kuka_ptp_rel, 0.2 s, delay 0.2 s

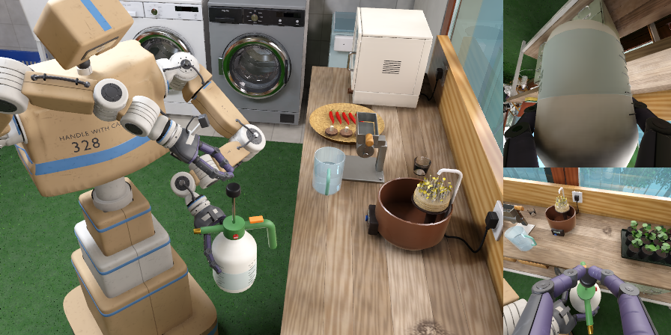R joints 138 -7 -122 81 -19 12 -122, 486 144 406, 44 62 -64, 82 -58 0, 3, tips 0 -10 146, 0 9 147. L joints 50 23 -72 109 -37 -95 27, 489 152 122, 81 15 -57, -18 98 0, 109, tips 0 61 147, 0 -65 147. Torso joints 451. Camera 1223 -323 1081, -64 47 -61, 59 81 -1

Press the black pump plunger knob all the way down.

R: PTP_REL {A1 -1.48, A2 -0.20, A3 -0.64, A4 0.33, A5 0.49, A6 -1.54, A7 -0.61}
R: GRIP(3.2)
L: GRIP(94.5)
